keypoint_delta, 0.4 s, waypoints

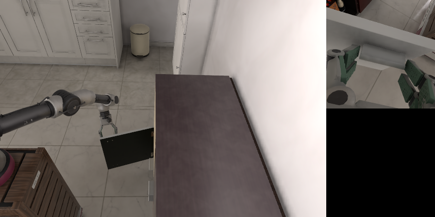R -307 1225 887, 17 81 -56, -96 0 -29, 85. Camera 1684, 4 72 69, 100 -5 0

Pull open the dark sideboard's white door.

R498500501528500512478504496
